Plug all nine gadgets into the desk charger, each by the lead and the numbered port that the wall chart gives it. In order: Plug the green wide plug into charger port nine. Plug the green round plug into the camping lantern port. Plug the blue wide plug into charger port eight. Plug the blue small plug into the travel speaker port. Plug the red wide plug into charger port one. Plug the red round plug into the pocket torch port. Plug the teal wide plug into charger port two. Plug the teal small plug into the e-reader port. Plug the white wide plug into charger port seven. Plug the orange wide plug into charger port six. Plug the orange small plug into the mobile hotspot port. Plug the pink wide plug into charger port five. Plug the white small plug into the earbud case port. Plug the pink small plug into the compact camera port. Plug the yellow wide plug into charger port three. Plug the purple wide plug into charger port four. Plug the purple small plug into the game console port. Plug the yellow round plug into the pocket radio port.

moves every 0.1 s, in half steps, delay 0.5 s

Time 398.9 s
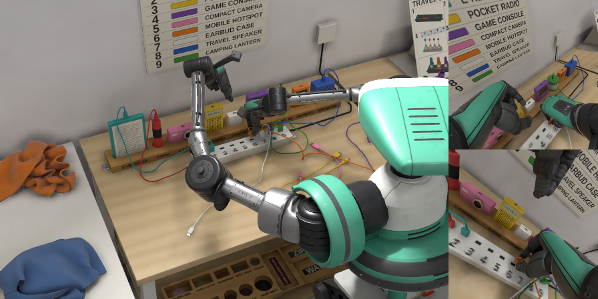C541 R524808621497600504459495591000t514534626i516553626m507545563r490543556l478542551e619747583 L507772622542591503507500400013t515473624i515433625m507456574r490459566l479461560e492756516

R500506500500504500500
R500508500
R501512499
R500516500500502500500
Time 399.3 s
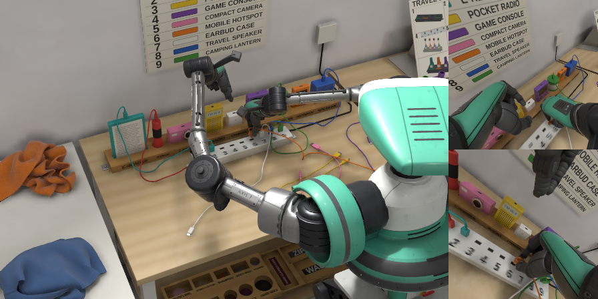C541 R524809621497600502460497592000t514534626i517553626m507545563r490543556l478542551e619747583 L507772622542591503507500400013t515473624i515433625m507456574r490459566l479461560e492756516

R501516501
hold
hold
hold
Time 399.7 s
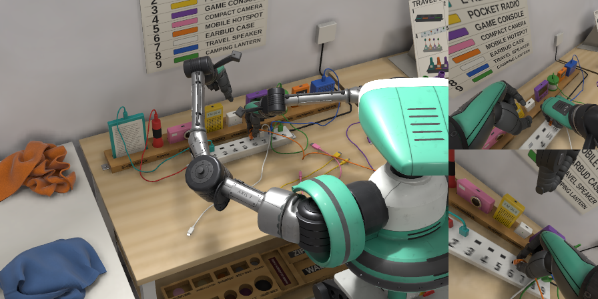C541 R524810621498600502462497593000t513535625i521551626m507545563r490543556l478542551e618748582 L507772622542591503507500400013t515473624i515433625m507456574r490459566l479461560e492756516

R501510499t504519495i499485494
R501506499t504518495i499486494
R501502501499498499500t505517495i499487495
R501498501500496500500t505517495
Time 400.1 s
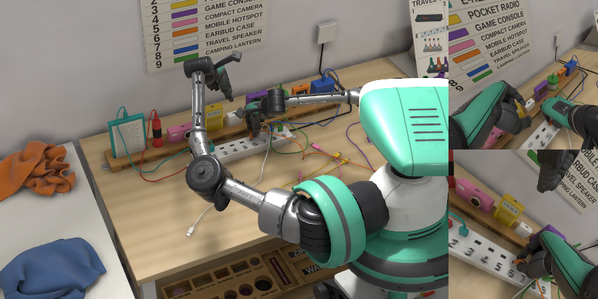C541 R524810621497600502463497593000t512535625i520550626m507545563r490543556l478542551e618748582 L508772622542591503507500400013t515473624i515433625m507456574r490459566l479461560e492756516

R500492500500494500500
R501486499500494500500i499488495
hold
hold
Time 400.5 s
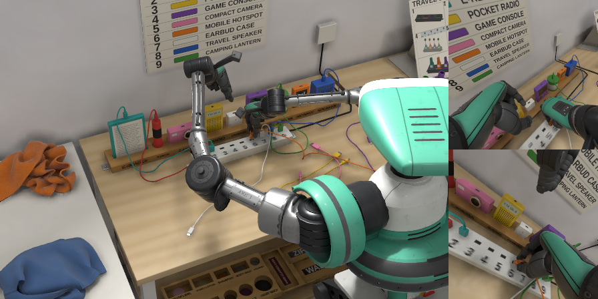C541 R524810621497600502463497593000t511534626i520550625m507545563r490543556l478542551e618748582 L507772622542591503507500400013t515473624i515433625m507456574r490459566l479461560e492756516

R499498499t505517496
hold
hold
hold
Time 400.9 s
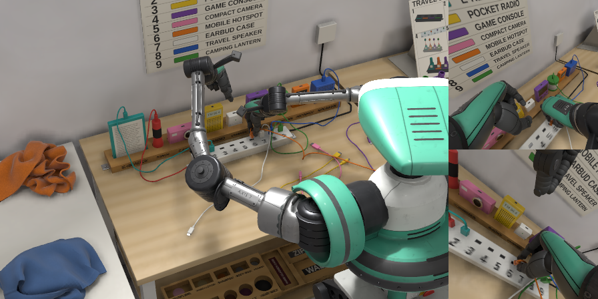C541 R524808621497600502460497591000t511534626i517551625m507545563r490543556l478542551e619748583 L507772622542591503507500400013t515473624i515433625m507456574r490459566l479461560e492756516

hold
hold
hold
hold
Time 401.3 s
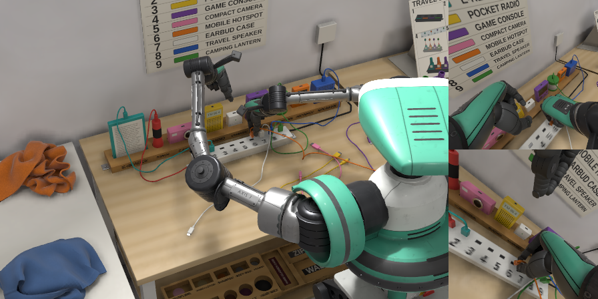C541 R524808621497600502460498591000t511532626i517549625m507545563r490543556l478542551e619747583 L507772622542591503507500400013t515473624i515433625m507456574r490459566l479461560e492756516

hold
R500500500499502499500
R501498501497508500500
R501496501494516500500
R501496501492522500500
R500494503490528498500
R500494503489532500500
R500494503489530500500
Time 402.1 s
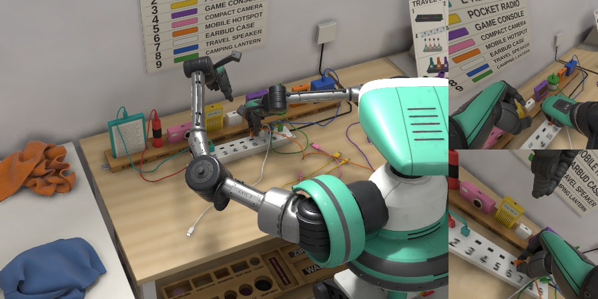C541 R524808621498600501460498592000t511532626i517549625m507545563r490543556l478542551e619747583 L507772622542591503507500400013t515473624i515433625m507456574r490459566l479461560e492756516

R500498503489526500500
R501502501493522498500
R501504501496514498500
R500506500497508500500
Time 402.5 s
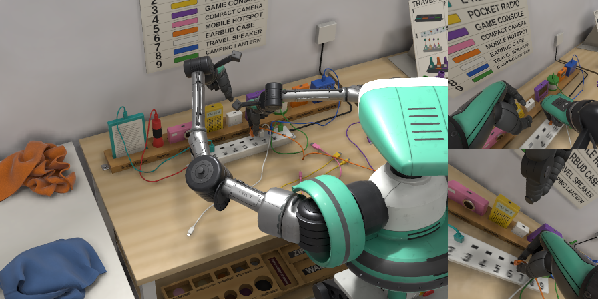C541 R524807621498600496474503596000t511532626i517549625m507545563r490543556l478542551e615748581 L507772622542591503507500400013t515473624i515433625m507456574r490459566l479461560e492756516

R501506501
hold
hold
hold
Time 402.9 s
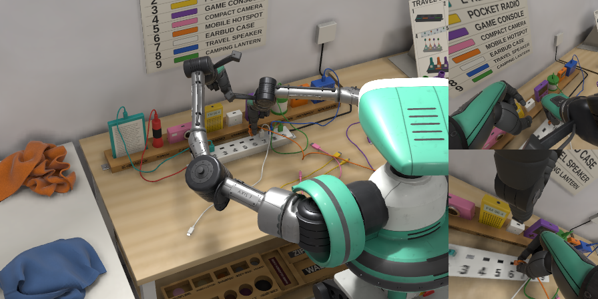C541 R524807622497599489493510599000t511532626i517549625m507545563r490543556l478542551e610749577 L507772622542591503507500400013t515473624i515433625m507456574r490459566l479461560e492756516

hold
hold
R501502501499502499500t505521494i502488495
R501506501499504499500t505522494i502487495
